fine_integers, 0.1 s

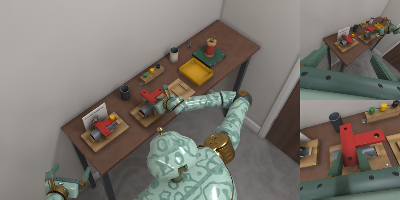R 521 -309 114, 75 0 -66, 0 -100 0, 34. L 391 233 336, 57 -69 -45, -77 -64 1, 110. Base. Camera -168 333 1440, 44 -39 -81, -67 -74 -1
52103,-30900,11365,-28566,60,-13008,3361,39097,23312,33615,21306,-9869,13023,11000,0,0,0

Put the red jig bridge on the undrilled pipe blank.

51363,-30634,10477,-28559,46,-13059,0,39069,23313,33625,21303,-9872,13032,11000,-4,10,0
